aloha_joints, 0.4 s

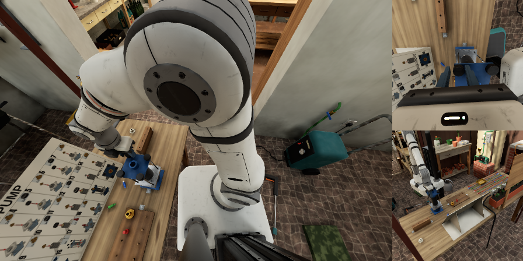R joints -71 16 116 0 48 -101, 206 421 270, 0 0 -100, -13 -99 0, 35. Torso joints 532. Base. Camera -8 147 788, 52 -3 -85, -5 -100 0
[-1.238, 0.282, 2.031, -0.003, 0.830, -1.768, 0.32, 0.532, 0.000, 0.000, 0.000]

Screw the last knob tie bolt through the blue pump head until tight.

[-1.237, 0.285, 2.028, 0.000, 0.834, -2.665, 0.32, 0.532, 0.000, 0.000, 0.000]
